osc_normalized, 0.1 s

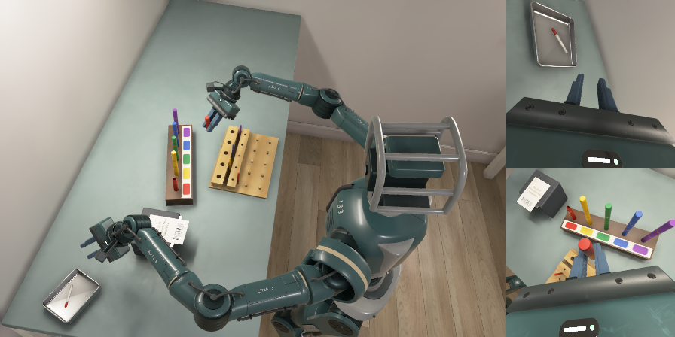R 654 -20 208, 19 61 -77, 96 -29 1, 14. L 654 522 140, 60 46 -66, 79 -21 57, 26. Base. Camera 42 701 1219, 30 -53 -80, -81 -58 7

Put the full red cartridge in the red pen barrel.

[0.000, 0.000, 0.000, 0.000, 0.000, 0.000, 1.00, 0.029, -0.145, 0.001, 0.049, 0.002, -0.066, 0.53, 0.000, 0.000, 0.000]
